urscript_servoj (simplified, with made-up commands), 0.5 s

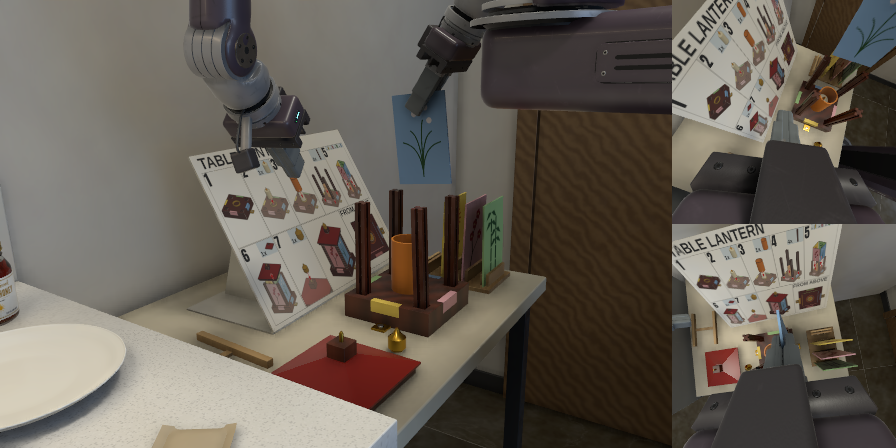R joints -35 11 36 121 32 -22 -14, 396 -4 330, 54 14 -83, 27 -96 2, 6. L joints 31 52 7 116 -98 -46 7, 424 223 258, 34 -63 -70, -88 -47 1, 0. Torso joints 909. Base. Camera -243 681 387, 75 -60 -26, -63 -78 -3
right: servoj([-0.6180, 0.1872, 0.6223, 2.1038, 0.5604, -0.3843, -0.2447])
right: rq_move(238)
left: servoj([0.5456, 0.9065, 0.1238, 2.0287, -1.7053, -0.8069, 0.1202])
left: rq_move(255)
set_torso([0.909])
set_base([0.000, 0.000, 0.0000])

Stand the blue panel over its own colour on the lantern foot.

right: servoj([-0.6364, 0.1823, 0.6721, 2.0941, 0.5165, -0.4344, -0.1697])
right: rq_move(255)
set_base([0.000, 0.000, -0.0001])
